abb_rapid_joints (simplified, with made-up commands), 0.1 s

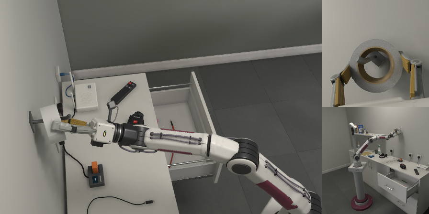R joints -28 41 55 151 30 -106, 760 471 826, 68 64 36, 68 -36 -64, 112. Camera 88 844 1754, 38 -52 -76, -78 -63 4
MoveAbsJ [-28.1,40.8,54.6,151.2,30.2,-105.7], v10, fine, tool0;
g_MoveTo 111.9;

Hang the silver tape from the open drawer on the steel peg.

MoveAbsJ [-28.2,41.0,56.3,152.9,31.8,-107.5], v80, fine, tool0;
g_MoveTo 102.1;
